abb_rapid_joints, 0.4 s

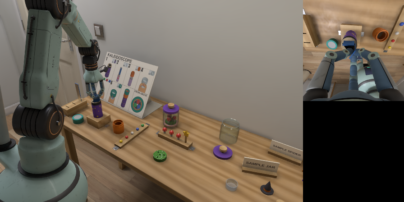R joints -28 11 119 -6 43 148, 341 187 172, -1 0 -100, -45 -89 0, 0, tips 0 -10 146, 6 4 145, -5 4 145. Torso joints 246. Base. Camera -307 -690 745, 68 54 -50, 61 -79 -2
MoveAbsJ [-27.8,10.6,118.6,-5.7,43.0,148.4], vmax, fine, tool0;
g_MoveTo 0.0;
Set_thumb [0.0,-10.0,145.8];
Set_index [5.6,3.8,145.0];
Set_middle [-5.4,3.5,145.3];
Set_torso [246.4];
Set_base [0.0,0.0,0.0];

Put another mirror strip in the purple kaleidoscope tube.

MoveAbsJ [-27.7,11.9,119.3,-5.9,40.7,148.6], vmax, fine, tool0;
g_MoveTo 5.0;
Set_thumb [0.0,4.6,137.7];
Set_index [-12.1,-7.0,132.1];
Set_middle [12.3,-7.0,131.7];
Set_base [-0.2,0.1,0.0];
